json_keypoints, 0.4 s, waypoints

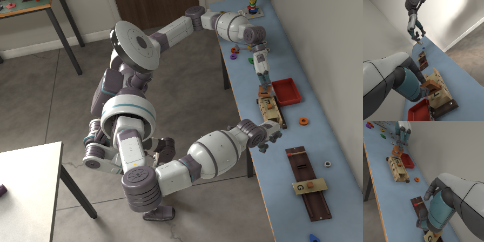R 691 -311 180, 14 -2 -99, 70 71 8, 15, tips 24 33 133, 26 83 136, 8 54 93. L 725 70 139, 17 -24 -96, -8 96 -26, 2, tips 22 -42 153, 25 -72 155, 9 -55 81. Base. Camera 517 -1257 1510, -12 64 -76, 99 -1 -16
{"right": {"points": [674.7, -308.8, 298.5, 679.0, -323.5, 178.1, 703.5, -298.4, 181.1], "thumb": [24.3, 33.0, 132.9], "index": [25.9, 83.2, 135.5], "middle": [8.4, 54.1, 93.2]}, "left": {"points": [704.9, 99.2, 254.0, 723.8, 80.4, 136.5, 725.6, 59.7, 142.1], "thumb": [21.9, -41.7, 152.9], "index": [24.7, -71.9, 154.7], "middle": [9.1, -55.4, 80.8]}, "base": [0.0, 0.0, 0.000]}

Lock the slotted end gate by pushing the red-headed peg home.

{"right": {"points": [705.5, -296.6, 255.2, 720.4, -310.1, 135.5, 736.4, -278.7, 139.2], "thumb": [24.2, 32.9, 132.9], "index": [25.6, 83.4, 135.8], "middle": [8.4, 53.5, 92.9]}, "left": {"points": [722.0, 14.1, 252.8, 738.9, -13.5, 136.8, 743.2, -31.9, 143.5], "thumb": [22.8, -51.4, 150.8], "index": [25.2, -62.5, 151.8], "middle": [9.1, -55.4, 79.3]}, "base": [0.0, -0.1, 0.000]}
